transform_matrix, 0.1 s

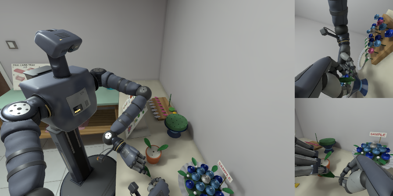R 601 -101 151, -41 53 -74, 63 75 20, 0, tips 15 39 123, 16 54 124, 7 45 64, -10 42 57, -22 41 52. L 540 -86 186, 72 21 -66, -63 60 -49, 16, tips 15 -25 124, 15 -69 125, 6 -43 74, -10 -40 66, -21 -39 59. Base. Camera 664 -408 802, -30 79 -53, 92 38 5
right matrix: -0.663 0.626 -0.411 0.601 0.383 0.755 0.533 -0.101 0.644 0.196 -0.740 0.151; gripper: 0.000; thumb: 0.015 0.039 0.123; index: 0.016 0.054 0.124; middle: 0.007 0.045 0.064; ring: -0.010 0.042 0.057; little: -0.022 0.041 0.052
left matrix: -0.295 -0.629 0.719 0.540 -0.767 0.604 0.214 -0.086 -0.569 -0.489 -0.661 0.186; gripper: 0.016; thumb: 0.015 -0.025 0.124; index: 0.015 -0.069 0.125; middle: 0.006 -0.043 0.074; ring: -0.010 -0.040 0.066; little: -0.021 -0.039 0.059
base: 0.000 0.000 0.000

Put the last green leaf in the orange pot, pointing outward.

right matrix: -0.663 0.626 -0.410 0.601 0.383 0.755 0.533 -0.101 0.643 0.196 -0.740 0.151; thumb: 0.015 0.041 0.122; index: 0.017 0.051 0.123; ring: -0.011 0.042 0.058; little: -0.021 0.041 0.053
left matrix: -0.296 -0.629 0.719 0.540 -0.767 0.605 0.213 -0.086 -0.569 -0.489 -0.661 0.186; index: 0.015 -0.069 0.126
